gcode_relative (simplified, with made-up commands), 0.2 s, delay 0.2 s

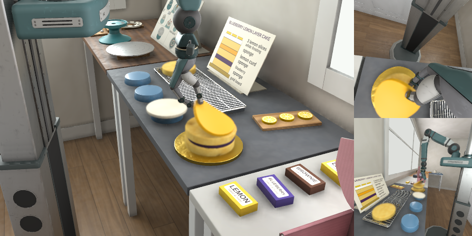R 392 6 1006, 56 -21 -80, -75 27 -60, 7, tips 16 37 124, 21 59 126, 4 60 125. Camera 269 -979 1469, 6 89 -46, 100 -7 -1

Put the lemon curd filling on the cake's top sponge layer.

G91 G1 X-5.2 Y1.5 Z-13.0 A0.0 B0.0 C0.0 S0.0
